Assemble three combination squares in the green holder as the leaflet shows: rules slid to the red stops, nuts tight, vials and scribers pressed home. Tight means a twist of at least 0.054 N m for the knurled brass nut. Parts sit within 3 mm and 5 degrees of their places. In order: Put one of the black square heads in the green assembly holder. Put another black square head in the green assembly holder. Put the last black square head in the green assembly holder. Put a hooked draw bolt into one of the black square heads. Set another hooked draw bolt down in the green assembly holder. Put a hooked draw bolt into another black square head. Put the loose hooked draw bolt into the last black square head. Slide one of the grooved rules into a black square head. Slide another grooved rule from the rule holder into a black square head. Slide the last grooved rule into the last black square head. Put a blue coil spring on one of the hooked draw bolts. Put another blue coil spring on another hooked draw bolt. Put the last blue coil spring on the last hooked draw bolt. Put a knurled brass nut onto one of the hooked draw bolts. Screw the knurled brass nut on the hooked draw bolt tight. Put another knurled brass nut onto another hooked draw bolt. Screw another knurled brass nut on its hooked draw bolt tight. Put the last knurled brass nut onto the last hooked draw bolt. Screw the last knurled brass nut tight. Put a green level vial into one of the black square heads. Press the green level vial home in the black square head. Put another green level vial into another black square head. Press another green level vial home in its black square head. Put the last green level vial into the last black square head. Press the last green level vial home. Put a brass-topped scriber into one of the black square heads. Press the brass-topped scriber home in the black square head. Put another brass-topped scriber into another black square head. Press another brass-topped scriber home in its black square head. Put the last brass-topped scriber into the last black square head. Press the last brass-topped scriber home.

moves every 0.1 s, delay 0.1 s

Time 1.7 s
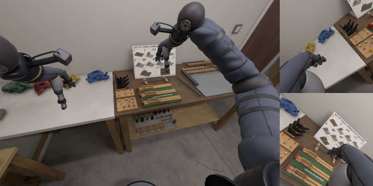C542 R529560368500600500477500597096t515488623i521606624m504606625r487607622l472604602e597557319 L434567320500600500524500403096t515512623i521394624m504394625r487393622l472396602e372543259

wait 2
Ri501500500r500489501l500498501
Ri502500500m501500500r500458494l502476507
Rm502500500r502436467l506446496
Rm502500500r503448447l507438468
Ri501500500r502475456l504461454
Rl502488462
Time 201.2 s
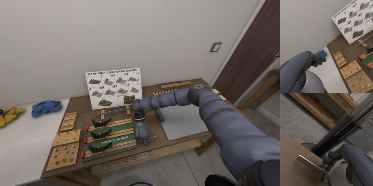C542 R508659318501600495523494403008t515535625i524559625m506558626r490540566l479539559e565576328 L392569287500600500524500403096t515512623i521394624m504394625r487393622l472396602e366555197

Rt500506500i500496501m500495500
hold
Rt500506500i500495500m500494500
Rt501503499m500499499
R494500498t501510496i499496498m500496497r500500499l500500499
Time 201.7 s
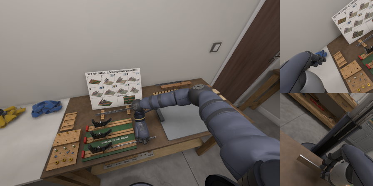C542 R508659318501600495523494403000t514539625i524554626m506554626r490540566l479539559e565576328 L392569287500600500524500403096t515512623i521394624m504394625r487393622l472396602e366555197

R486501496t502517493i498493497m499494496r500500497l500500497
R480500495t502519492i498492496m499491495l501500497
R478500494m499492496r500500497
R476500493r500500497l501501497
R473499492
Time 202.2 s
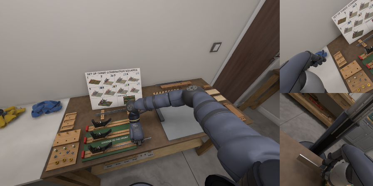C542 R500660316501600495523494403000t515541624i524553625m506553625r490540562l479539556e559578328 L392569287500600500524500403096t515512623i521394624m504394625r487393622l472396602e366555197

R471499492r500500497e473502499
R470500491t501518493r500500497l500500498e472502498
R471500492e473502497
R475499493e478503496
R481500494r500501498l500501498
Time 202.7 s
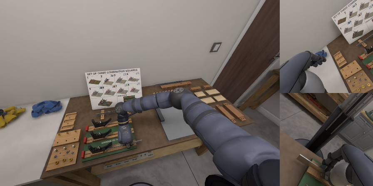C542 R484659312501600494523494403000t515541624i524553625m506553625r490540558l479540553e545580327 L392569287500600500524500403096t515512623i521394624m504394625r487393622l472396602e366556197

R486500495
R492500496
Rr499501499l500501499
R499499498
hold
Rt501517493i498494498r500501500
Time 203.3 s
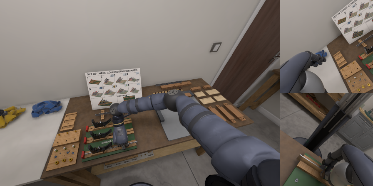C542 R479660311501600495523495403000t515541624i524553625m506553625r490541556l478542551e539581325 L392569287500600500524500403096t515512623i521394624m504394625r487393622l472396602e366555197

Rt500508497i499497499m500497498
Rt500499500i501500500m500501500r500499500
Rt500498500i501502500m500502500r500499500
Rt500498500i500503500m500503500
Rt500498500i500504500m500504500
Ri500502500
hold
